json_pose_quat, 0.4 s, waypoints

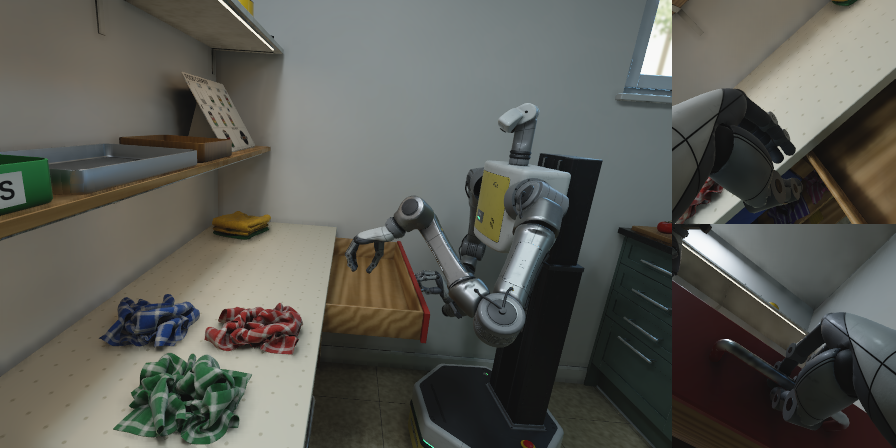R 311 -128 714, 100 -4 -5, 5 -1 100, 0, tips 18 45 131, 26 59 136, 4 47 131, -11 52 129. L 567 220 903, 13 -3 -99, -97 20 -14, 26, tips 15 -30 134, 25 -72 136, 7 -72 135, -11 -72 132. Base. Camera 672 1265 1313, -2 -97 -26, -100 0 7
{"right": {"position": [0.311, -0.128, 0.714], "rotation": [0.495, 0.524, 0.502, 0.479], "gripper": 0.000, "thumb": [0.018, 0.045, 0.131], "index": [0.026, 0.059, 0.136], "middle": [0.004, 0.047, 0.131], "ring": [-0.011, 0.052, 0.129]}, "left": {"position": [0.567, 0.220, 0.903], "rotation": [0.043, -0.628, 0.775, -0.053], "gripper": 0.026, "thumb": [0.015, -0.030, 0.134], "index": [0.025, -0.072, 0.136], "middle": [0.007, -0.072, 0.135], "ring": [-0.011, -0.072, 0.132]}, "base": [0.000, 0.000, 0.000]}

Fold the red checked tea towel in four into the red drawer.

{"right": {"gripper": 0.030, "thumb": [0.015, 0.024, 0.133], "index": [0.025, 0.075, 0.135], "middle": [0.004, 0.071, 0.135], "ring": [-0.012, 0.073, 0.131]}, "left": {"position": [0.566, 0.219, 0.904], "thumb": [0.015, -0.029, 0.134], "middle": [0.007, -0.072, 0.136]}}
